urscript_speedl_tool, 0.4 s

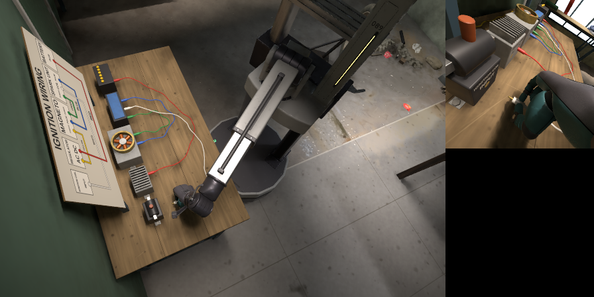R -27 1168 264, -12 97 -20, -41 14 90, 0, tips 18 38 104, 19 57 103, 7 33 70, -8 28 64, -17 31 56. Base. Camera 2019, 13 91 40, 99 -14 0

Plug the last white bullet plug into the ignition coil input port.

speedl(in_tool([0.087, -0.001, 0.014, 0.02, 0.02, -0.07]), a=5)
rq_move(255)
set_thumb([0.000, 0.000, 0.000])
set_index([0.000, 0.000, 0.000])
set_middle([0.000, 0.000, 0.000])
set_ring([0.000, 0.000, 0.000])
set_little([0.000, 0.000, 0.000])
set_base([0.000, 0.000, 0.000])
